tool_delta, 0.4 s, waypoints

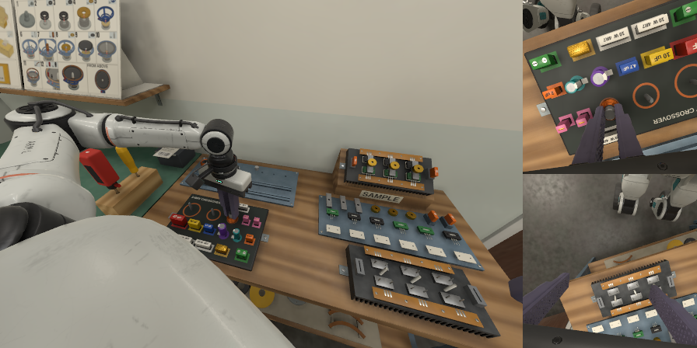R 364 237 25, 0 100 0, -75 0 66, 128. L -92 436 335, 0 100 0, -91 0 42, 16. Base. Head 41 40. Camera 472, 0 64 77, 100 0 0

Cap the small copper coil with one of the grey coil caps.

R500500500 L500500498500500500511 B500500500
